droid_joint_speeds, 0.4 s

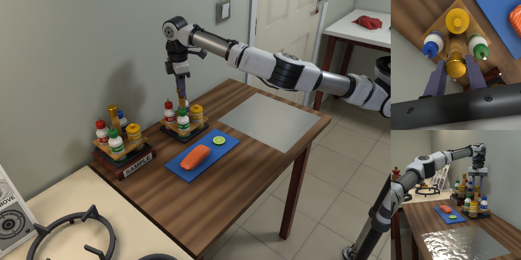R joints -46 109 94 41 -106 -101 -50, 848 283 179, 0 0 -100, -82 58 0, 30. Torso joints 586. Base. Camera 207 989 735, 50 -61 -62, -79 -61 -5

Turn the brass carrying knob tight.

[0.01, -0.03, -0.08, -0.01, 0.08, -0.03, 1.95, 0.81, 0.000, 0.000, 0.000, 0.000]
